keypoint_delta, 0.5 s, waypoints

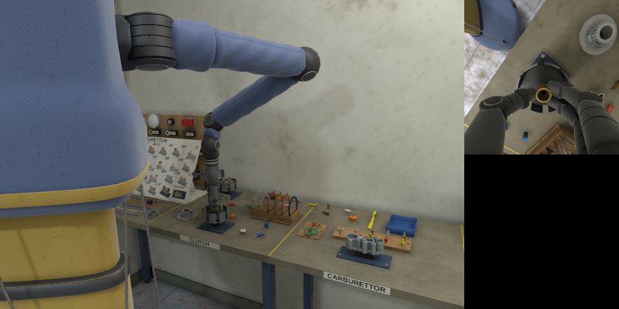R -99 528 1361, 1 100 1, -8 -1 100, 18, tips 0 -20 176, 15 20 178, -15 21 178. Base. Camera 632, -1 22 97, 100 4 0

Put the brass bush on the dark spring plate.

R499515500499500515502500485t500512496i500491497m500491497 B500500500
